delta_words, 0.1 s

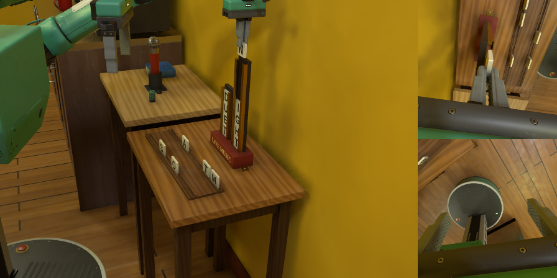R -178 277 877, 0 100 0, -4 0 -100, 110. L 101 338 1231, 0 100 0, -93 0 -37, 5. Base. Camera 725, 1 47 88, 100 -2 0

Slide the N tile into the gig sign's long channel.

R right 0 tipaway 0 L left 1 down 2 tipaway 0 close 5 B500500500
